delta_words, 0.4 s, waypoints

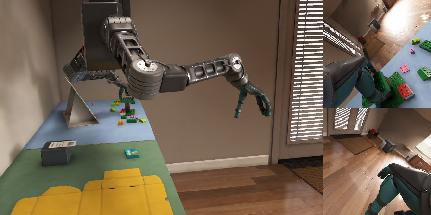R 334 315 1163, 0 100 0, 97 0 26, 96, tips 15 -12 123, 21 106 124, 4 106 125, -13 107 122. L -254 448 2127, 0 98 18, -100 1 -5, 38, tips 15 -10 125, 15 -82 125, 6 -45 64, -10 -43 56. Base. Camera 1334, -1 23 97, 100 3 0

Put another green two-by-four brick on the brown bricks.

R right 0 L left 3 down 14 near 2 tipaway 0 close 15t503458489i505540488m500500499r500500499 B500500500
